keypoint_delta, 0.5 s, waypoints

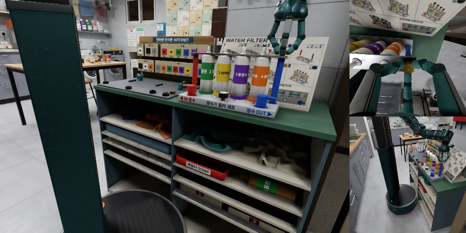R 365 8 682, 0 100 0, 51 0 -86, 21, tips 0 -17 151, 17 10 151, -17 10 152. Base. Camera 983, 1 35 94, 100 -2 0

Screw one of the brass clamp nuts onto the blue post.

R501499501524500489478500507t500519489i475486483m527485482 B500500500
